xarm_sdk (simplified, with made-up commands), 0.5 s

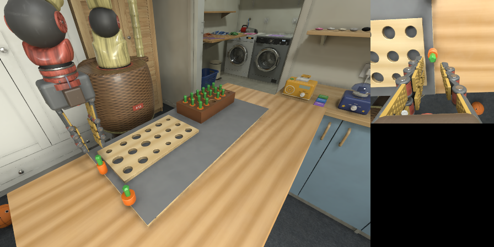R 498 -300 133, 0 1 -100, 5 -100 -1, 29. Camera 933 -354 419, -61 57 -55, 69 72 -2
arm.set_servo_cartesian([497.9, -300.0, 132.9, -179.3, 0.0, 3.1])
arm.set_gripper_position(187)

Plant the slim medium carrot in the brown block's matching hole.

arm.set_servo_cartesian([498.2, -304.0, 123.5, -180.2, -0.1, 3.2])
